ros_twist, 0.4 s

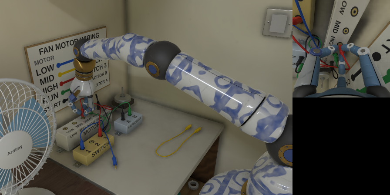R 753 -56 98, 21 -1 -98, 97 -13 21, 14, tips 0 -17 146, 13 1 144, -12 9 146. Base. Camera 74 531 586, 49 -75 -45, -83 -55 0

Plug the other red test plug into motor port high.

twist: {linear: {x: 0.000, y: 0.005, z: -0.002}, angular: {x: 0.00, y: 0.00, z: 0.00}}
gripper: {position: 0.012}
thumb: {thumb_x: 0.000, thumb_y: 0.011, thumb_z: 0.002}
index: {index_x: 0.008, index_y: 0.018, index_z: 0.009}
middle: {middle_x: -0.001, middle_y: -0.005, middle_z: 0.002}
cmd_vel: {linear: {x: 0.000, y: 0.000}, angular: {z: 0.000}}
